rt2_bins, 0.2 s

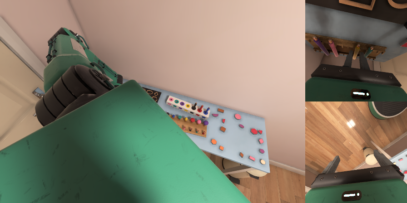R 408 -559 255, 0 0 -100, 0 100 0, 110. L 208 760 37, -31 49 -82, -84 -54 0, 22. Base. Head 52 57. Camera 96 55 864, 33 43 -84, 79 -62 0

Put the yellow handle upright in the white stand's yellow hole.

0 128 128 128 128 128 128 0 126 132 121 128 128 128 205 128 128 128 128 128
